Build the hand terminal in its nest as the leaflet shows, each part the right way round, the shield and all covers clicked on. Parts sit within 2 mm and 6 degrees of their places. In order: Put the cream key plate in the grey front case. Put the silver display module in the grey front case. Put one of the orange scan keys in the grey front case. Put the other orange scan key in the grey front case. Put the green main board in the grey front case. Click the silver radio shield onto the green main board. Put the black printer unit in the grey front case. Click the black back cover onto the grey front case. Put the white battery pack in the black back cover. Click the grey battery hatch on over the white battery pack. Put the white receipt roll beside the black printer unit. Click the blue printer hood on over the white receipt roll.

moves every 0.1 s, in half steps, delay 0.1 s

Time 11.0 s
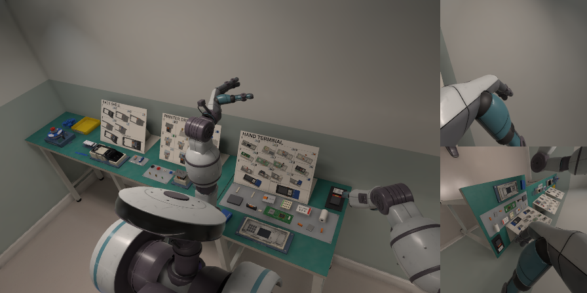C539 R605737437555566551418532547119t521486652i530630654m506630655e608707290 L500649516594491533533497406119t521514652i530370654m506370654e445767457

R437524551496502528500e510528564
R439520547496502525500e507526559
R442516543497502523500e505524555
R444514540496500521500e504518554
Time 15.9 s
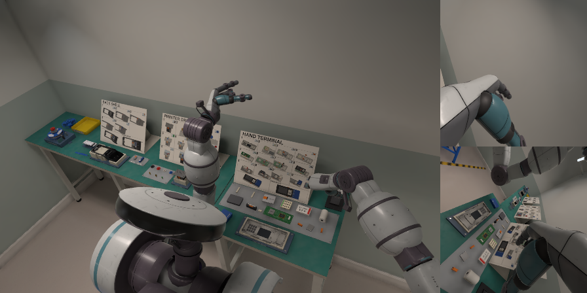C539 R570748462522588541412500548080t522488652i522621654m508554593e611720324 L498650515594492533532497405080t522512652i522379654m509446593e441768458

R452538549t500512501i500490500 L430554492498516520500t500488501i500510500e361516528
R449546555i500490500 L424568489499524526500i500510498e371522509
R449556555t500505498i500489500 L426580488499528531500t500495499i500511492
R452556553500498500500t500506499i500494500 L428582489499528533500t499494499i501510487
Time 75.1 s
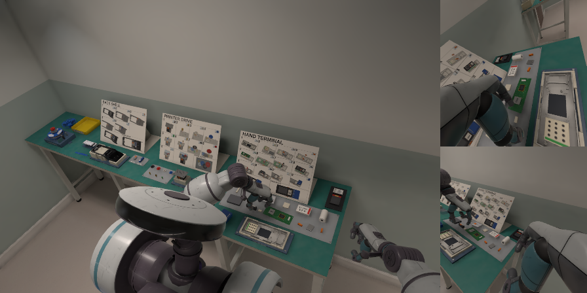C539 R588771411465591522522486596024t524525633i525586635m509555592e599690265 L507795485486599498405485473036t521481653i522403655m509446593e383772463

Rt500499499i500499499m500500499 L520506549479448480500
Rt500498499i500499500m500500501 L521506551482448478500
Rt500502499i500498500 L521510548485448474500
Rt500504500m500500501 L520512546486448473500
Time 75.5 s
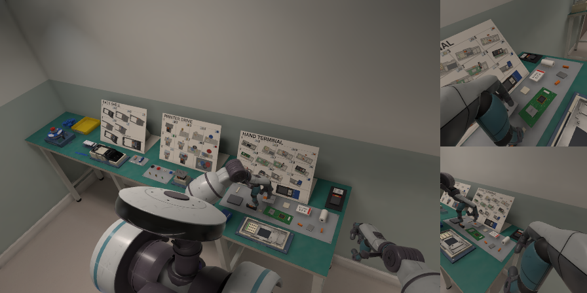C539 R588770411466591522522486596020t524528633i526583635m509555592e599690265 L512795496505598479421491439036t521481653i522403655m509446593e386778457

Rt500504500 L518514543489450474500
Rt501500500 L518516538493456476500
Rt500502499i500497499m500500498 L514522531497464479500
Rt500502500i500500501m499500500 L511524523500470484500
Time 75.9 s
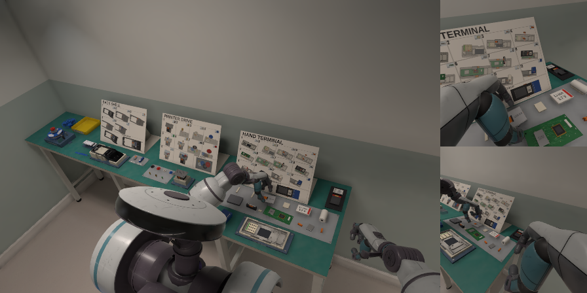C539 R588770411465591522522486596016t524532633i526582635m509555593e599690265 L518798505532592476447496415036t521481653i522403655m509446593e389786448

Rt500501500i500499500m500500499 L507526512501482490500e501520474
Rt500501501i500501501m500500501 L505524504501492495500
Ri500501500
hold
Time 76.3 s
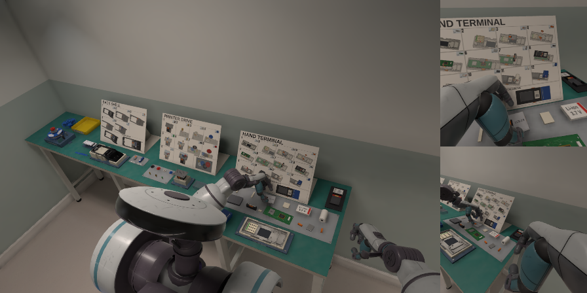C539 R588771411465591522522486596014t524534633i526581635m508554592e599690265 L520803509543588480461498408036t521481653i522403655m509446593e390791442

L499502498
hold
R500500500
hold
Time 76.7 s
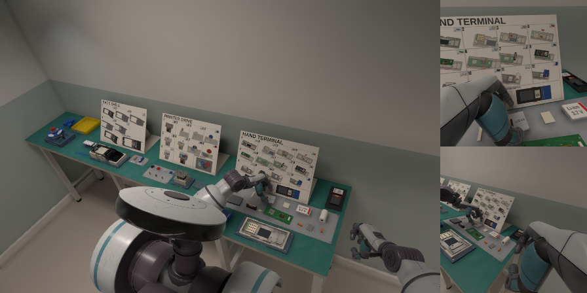C539 R588770411465591522522486596014t524534633i526582635m508554593e599690265 L520803509543588481461499408036t521481653i522403655m509446593e389791442

hold
R500498500
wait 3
L496504498501502502500
L494508497
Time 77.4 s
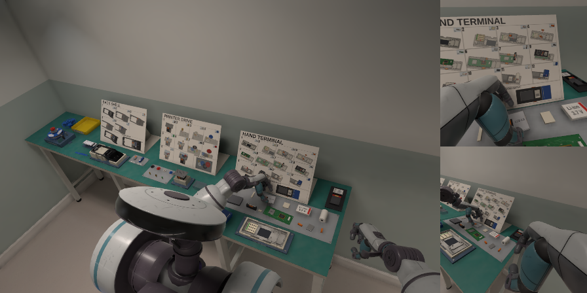C539 R588770411465591522522486596014t524534633i526582635m508554593e599690265 L520803508543588481460499408036t521481653i522403655m509446593e389791442

L495512499
L499514498
L500514500
L500514500
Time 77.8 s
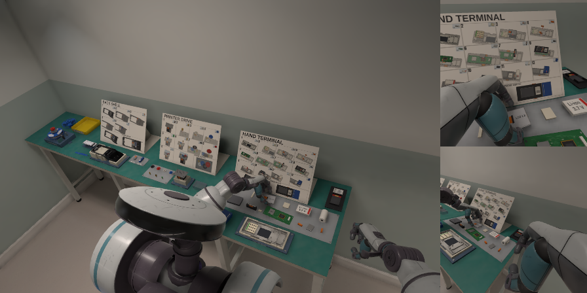C539 R588770411465591522522486596014t524534633i526582635m508554593e599690265 L519806508542589481460499408036t521481653i522403655m509446593e388792441

L500512500
L500510500
L500506500
hold
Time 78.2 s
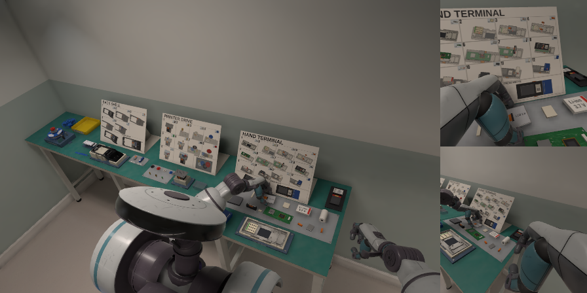C539 R588770411465591522522486596014t524534633i526582635m508554593e599690265 L519809508542589481460499408036t521481653i522403655m509446593e388792440

hold
Lt501496500i500503500
Lt500495500i500505500
Lt500495500
Lt500496500i500505500
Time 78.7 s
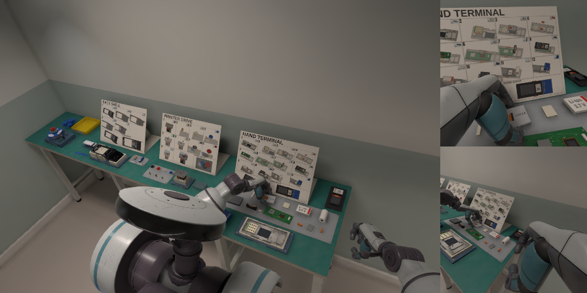C539 R588770411465591522522486596014t524534633i526582635m508554593e599690265 L519809508542589481460499408031t521477653i522407655m509446593e388792440

Lt500496500i501505500
Lt500501500i500501500
Lt500496499i500504499m500500498
Lt500494499i500506499m500501496
hold
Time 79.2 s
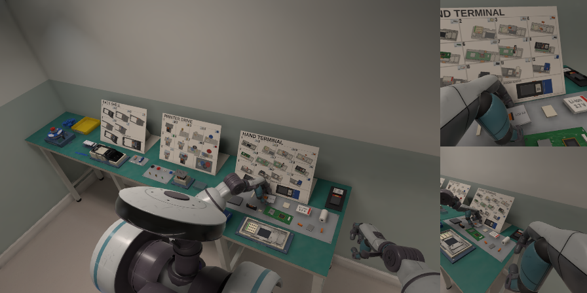C539 R588770411465591522522486596014t524534633i526582635m508554593e599690265 L519809508542589481460499408028t522476653i522409654m509446592e388792440

Lt500493499i501506499m500500496
Lm500500496
Li501506499m500500496
Lm500500496
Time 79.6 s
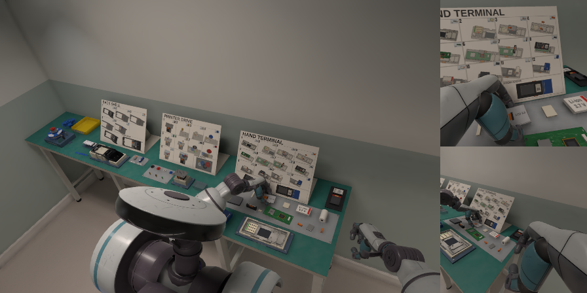C539 R588770411465591522522486596014t524534633i526582635m508554593e599690265 L519809508542589481460499408027t522476653i522410654m509446586e388793440

L500496500
L500488500m500500496
L499474494501500502500
L497460483502502503500m500499497
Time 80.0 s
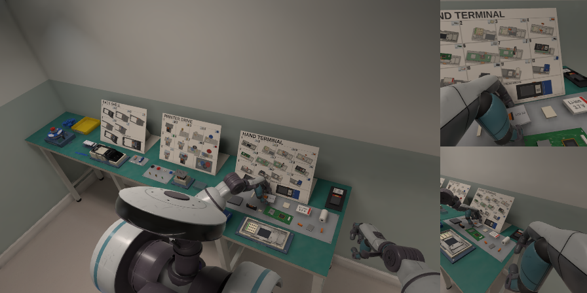C539 R588770411465591522522486596014t524534633i526582635m508554593e599690265 L519806507542589481460499408027t521476653i522410654m509446581e388792441

L494456459504502507500
L489462430505502513500
L485472407506504518500m500499499
L483478396508506518500e489504493
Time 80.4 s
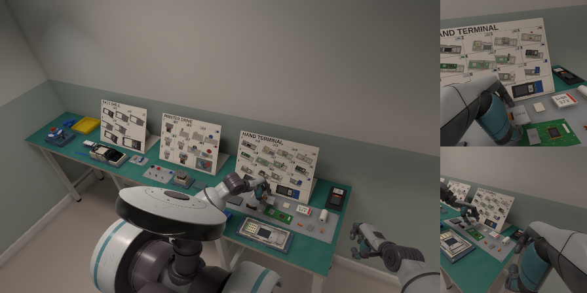C539 R588770411465591522522486596014t524534633i526582635m508554593e599690265 L517799497536592483459500409028t521476653i522410654m509445580e387792441

L483488392508506518500e490504492
L481498393508504521500
L482504399507504519500
L485508407506506518500
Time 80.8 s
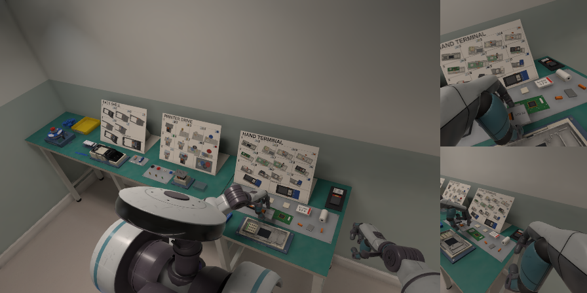C539 R588770411465591522522486596014t524534633i526582635m508554593e599690265 L512797474523597489456500410028t521476653i522410654m509444579e385794438

L488514421505504516500
L489522439505502513500
L493524460502502508500e498504492
R498500501 L498520480500502504500
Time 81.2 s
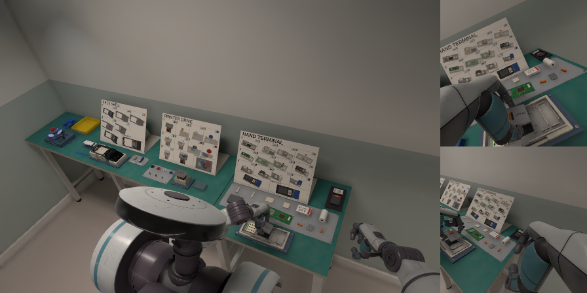C539 R588770411465591522522486596014t524534633i526582635m508554593e599690265 L509800459513599494454501411028t521476653i522410654m509444579e386797433

L500514496
hold
hold
hold
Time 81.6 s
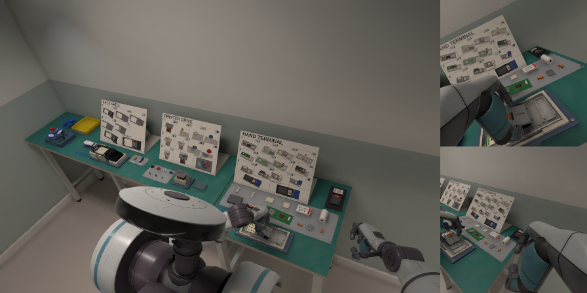C539 R588770411465591522522486596014t524534633i526582635m508554593e599690265 L509802458512599494454500411028t521476653i522410654m509444579e385797433

L496502498
L495504496498502501500
L495508496
L497508499
L500508500
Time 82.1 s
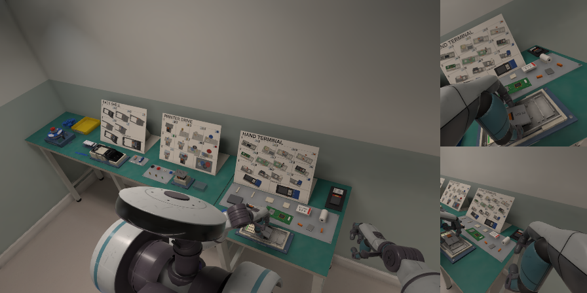C539 R588770411465591522522486596014t524534633i526582635m508554593e599690265 L508803457511599493453499412028t521476653i522410654m509444579e384797433

L500506500
L500504500
hold
Lt501493499
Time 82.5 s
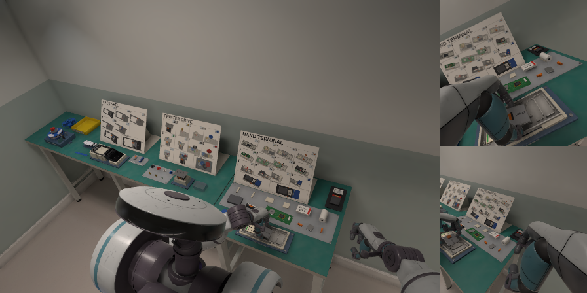C539 R588770411465591522522486596014t524534633i526582635m508554593e599690265 L508805457511599493453499412028t521476653i522410654m509444579e383797432

hold
Lt501495500i500505500
Lt500498500i500502500
Lt500501500i501500500
Li500499500
Lt500501500
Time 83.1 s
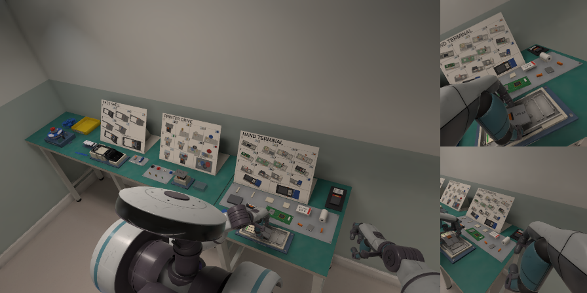C539 R588770411465591522522486596014t524534633i526582635m508554593e599690265 L508805457511599493453499412029t521476653i522409655m509444579e383797432

Lt500501500i499499500
Lt500502500i500498500
hold
Lm500501505
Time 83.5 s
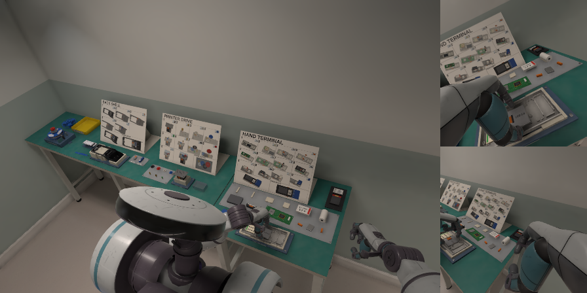C539 R588770411465591522522486596014t524534633i526582635m508554593e599690265 L508805457511599493453499412032t521478653i522407655m509444579e383797432

hold
hold
hold
hold
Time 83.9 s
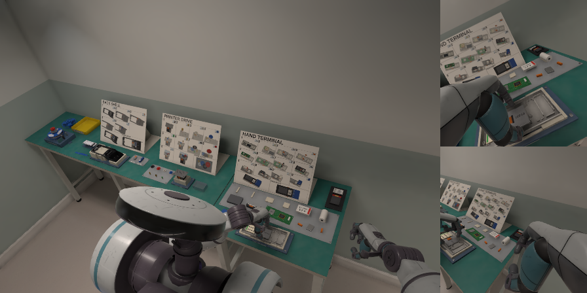C539 R588770411465591522522486596014t524534633i526582635m508554593e599690265 L508805457511599493453499412033t521479653i522406655m509445584e383797432

L500498500
L500496500
L500496500m500500502
Lm500500505
Li499499500m500500507
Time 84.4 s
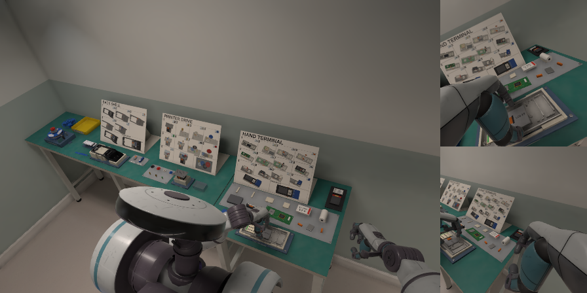C539 R588770411465591522522486596014t524534633i526582635m508554593e599690265 L508804457511599493453499412033t521479653i522406655m509446586e384797432

Lm500500506
L500498500i500499500
R493502509 L500490500m500500502
R486502520498498501500 L498478501
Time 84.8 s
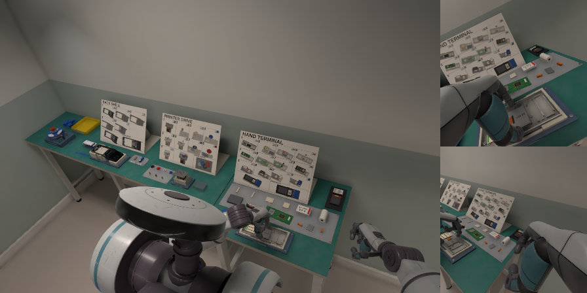C539 R587770411465591522522486596014t524534633i526582635m508554593e599690266 L508803457511599493453499412033t521479653i522405655m509446592e384797433

R477506537497492499500 L488462507501500497500
R470512555498484497500 L474450515500502496500
R455522573497474495500 L447446529499506494500e447474524
R447530587494464494500e536578604 L424446540499510491500e412464524
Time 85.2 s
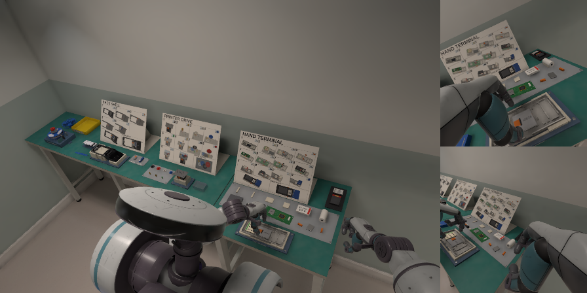C539 R582772420465592517514487598014t524534633i526582635m508554593e603696272 L504795459514599493452500412033t521479653i522405655m509446592e383795434

R441536593493456492500 L409452547500512488500e387456513
R440538596495452491500 L406458549498510489500e378450505
R440546591497450490500 L404462550497510488500e372442499
R442550590497448490500 L402466551497512488500e367436490
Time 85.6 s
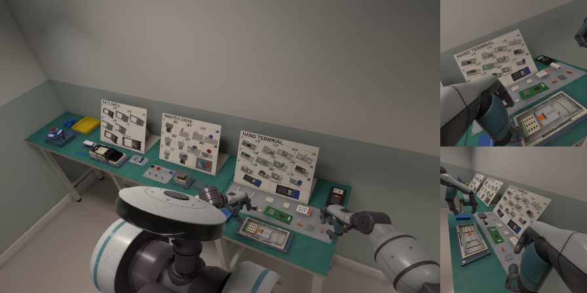C539 R567782442468595500474491596014t524534633i526582635m508555593e610718306 L483783470522597491444505417033t521479653i522405655m509446592e353783438

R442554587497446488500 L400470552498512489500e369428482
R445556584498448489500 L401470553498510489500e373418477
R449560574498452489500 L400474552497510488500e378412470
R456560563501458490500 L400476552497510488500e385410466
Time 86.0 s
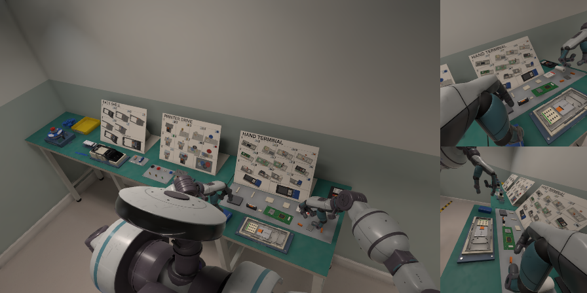C539 R556795459477597488439496579014t524534633i526582635m508555593e607732337 L461777481528595488438508422033t521479653i522405655m509446592e326766433

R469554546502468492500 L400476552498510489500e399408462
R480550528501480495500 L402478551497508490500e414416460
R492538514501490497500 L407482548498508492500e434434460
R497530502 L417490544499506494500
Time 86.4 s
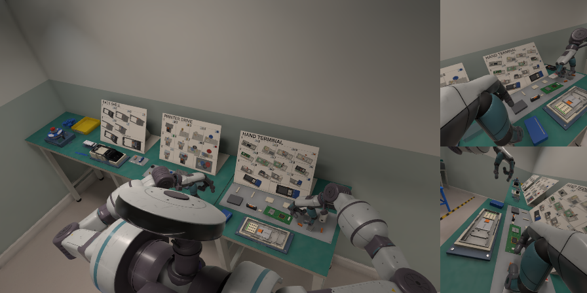C539 R551805466483597485426497567014t524534633i526582635m508555593e602737349 L443772491534593485434512426033t521479653i522405655m509446592e310751427

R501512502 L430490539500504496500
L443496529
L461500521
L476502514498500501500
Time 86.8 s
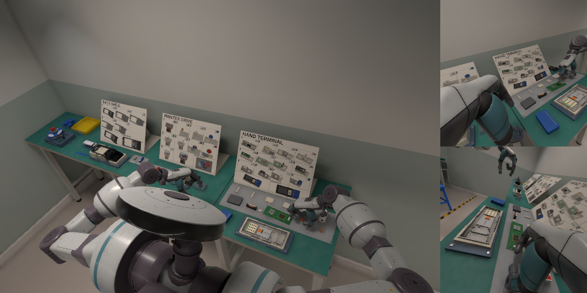C539 R551807466483597485426498567014t524534633i526582635m508555593e601739350 L428771499536592484432514428033t521479653i522405655m509446592e303745419

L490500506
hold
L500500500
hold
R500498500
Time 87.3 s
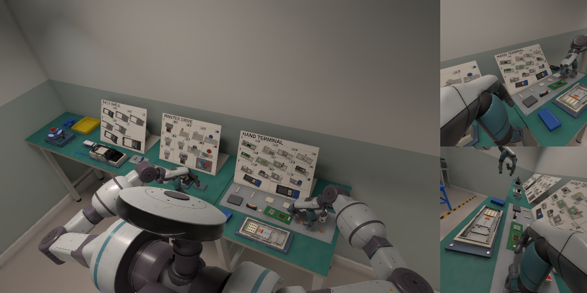C539 R551807466483597485426498567014t524534633i526582635m508555593e601739350 L426770500536592483432513427033t521479653i522405655m509446592e302745419

R500492500
R501484502
R505480513
R511482526500502500500
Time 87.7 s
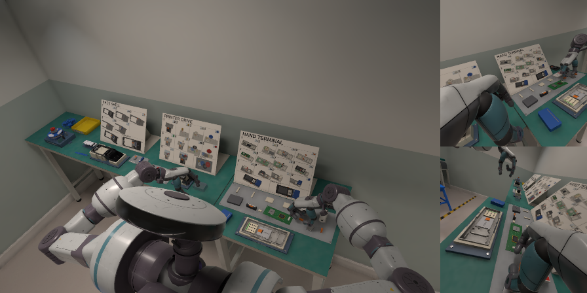C539 R551805466483597485426498567014t524534633i526582635m508555593e602738350 L426770500536592483432513427033t521479653i522405655m509446592e302745419

R513498534
R512516532500502500500
R507522519
R504518507
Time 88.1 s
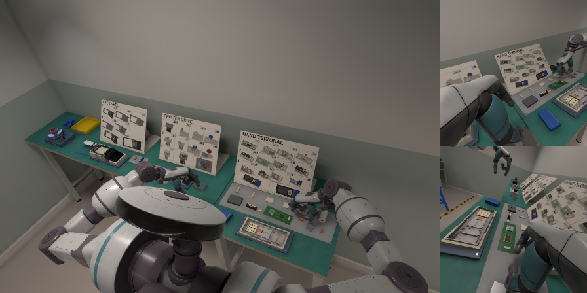C539 R553806473483597485427497568014t524534633i526582635m508555593e600739355 L426771500536592483432513427033t521479653i522405655m509446592e302745419

R502508499
R499502498
hold
hold
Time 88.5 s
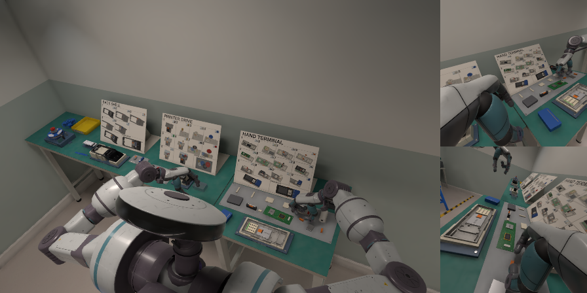C539 R554807473483597485427497568014t524534633i526582635m508555593e599740356 L426770499536592483432513427033t521479653i522405655m509446592e302745419

R500510500500498500500
R499518498501496497500
R499520498501496497500
R500516500500498500500
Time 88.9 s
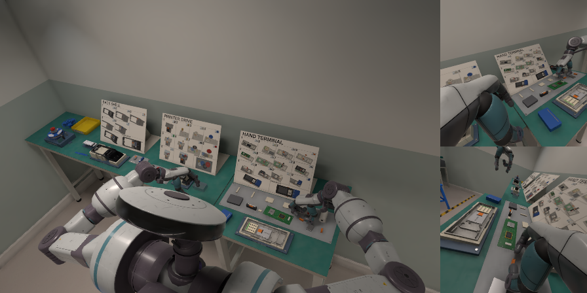C539 R553810473484598485425498566014t524534633i526582635m508555593e599741356 L426771500536592483432513427033t521479653i522405655m509446592e302745419

R500514500
R500510500
hold
hold
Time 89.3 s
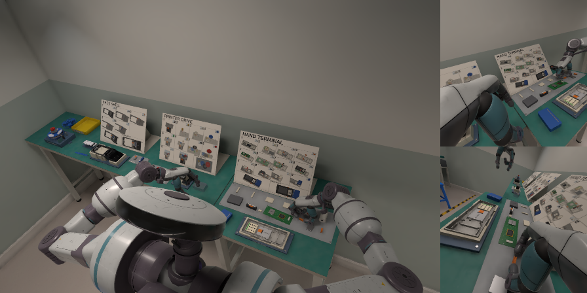C539 R554813473484598485425498566014t524534633i526582635m508555593e598742357 L426771500536592483432513427033t521479653i522405655m509446592e302745419

R500500500
hold
Rt500502500i500498500
Rt500505500i501495500
hold
Ri501495500
Ri500495500
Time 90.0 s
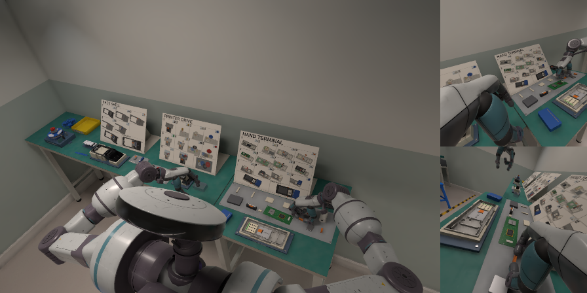C539 R554813473484598485425498566008t524538634i527578635m508555593e598742357 L426770500536592483432513427033t521479653i522405655m509446592e302745419

Rt500497499i500499499
Rt500500499i500499499m500500497
Rm500499496
Rt500502499i500498499
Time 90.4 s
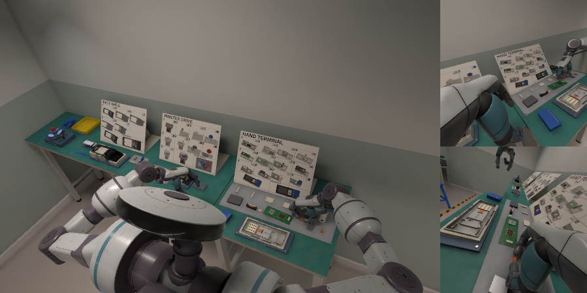C539 R554813473484598485425498566008t524537633i527576635m508555591e598742357 L426771500536592483432513427033t521479653i522405655m509446592e302745419

Rt500502499i500497499m500500496
Rm500500496
Rm500500496
Rm500500497
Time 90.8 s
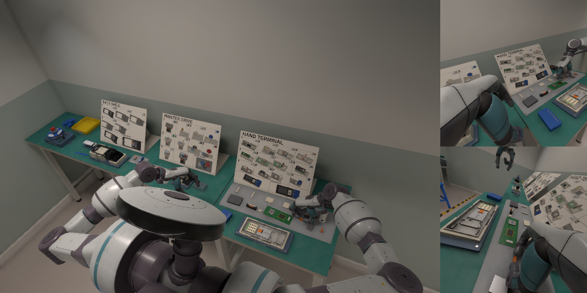C539 R554813473484598485425498566007t524537633i527575635m509554586e598742357 L426770500536592483432513427033t521479653i522405655m509446592e302745419

Rm500501497
R500492500
R497482499
R485470497499498498500e508482502
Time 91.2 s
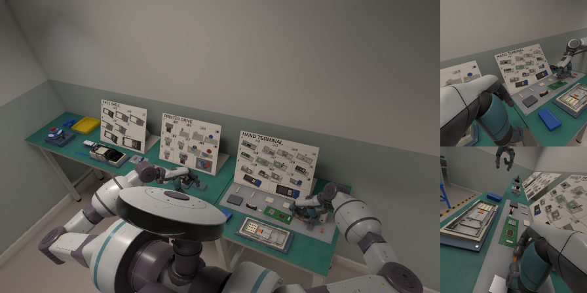C539 R554811473484598485425498566008t524537633i527575635m509555583e598742357 L426771500536592483432513427033t521479653i522405655m509446592e302745419

R466464494498496497500e509478507
R438464493495492496500e503482517
R412472489493488492500e496488528
R397484487492486491500e489494537
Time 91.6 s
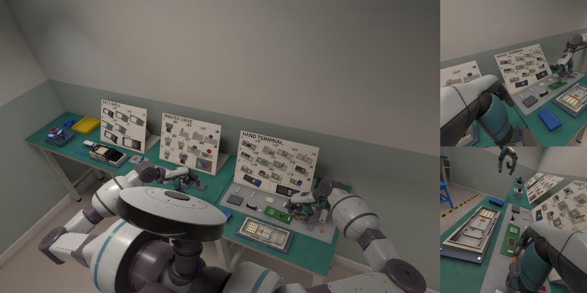C539 R546805472487598483423501564008t524537633i527575635m509555583e599738358 L426770500536592483432513427033t521479653i522405655m509446592e302745419

R394490486492486491500e485496541
R400496484493486492500e481500543
R411500487494488494500e481502543
R427504490494490494500
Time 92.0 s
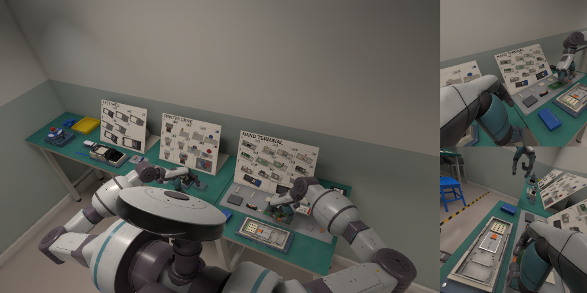C539 R524802468496597477417510555008t524537633i527575635m509555583e596737367 L426771500536592483432513427033t521479653i522405655m509446592e302745419

R444508491495492496500
R467508496
R487512498500498500500
R497510499
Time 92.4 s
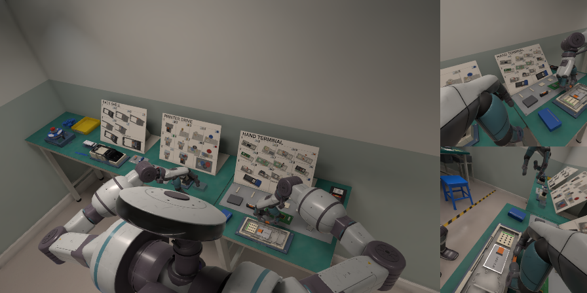C539 R512804466501597474414514550008t524537633i527575635m509555583e593738373 L426770500536592483432513427033t521479653i522405655m509446592e302745419

hold
hold
hold
R500502500493504504500
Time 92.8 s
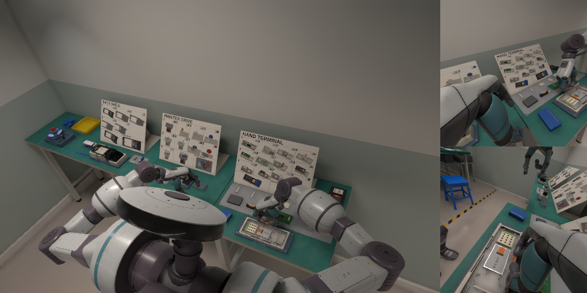C539 R512805466501597474414514549008t524537633i527575635m509555583e593739373 L426770500536592483432513427033t521479653i522405655m509446592e302745419

R502504499489506509500
R502504499492504507500
hold
hold
